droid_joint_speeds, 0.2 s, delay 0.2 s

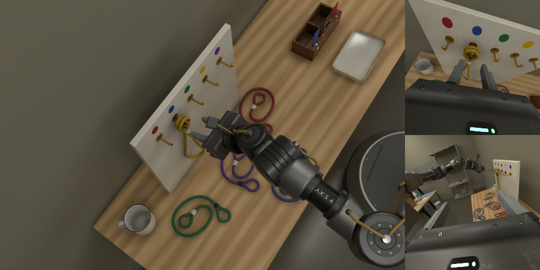R joints 44 42 -37 133 -39 0 -96, 430 -39 461, 16 98 -7, 98 -17 -10, 110. L joints 67 70 -62 93 -40 -16 -88, 677 509 376, 83 -9 -55, -11 -99 0, 38. Torso joints 869. Camera 348 829 1327, 30 -29 -91, -86 -48 -13

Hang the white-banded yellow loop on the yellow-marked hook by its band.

[0.00, 0.00, 0.00, 0.01, 0.00, -0.01, 0.00, 0.00, -0.14, -0.25, -0.07, -0.42, 0.27, 0.12, -0.25, 0.65, 0.000]
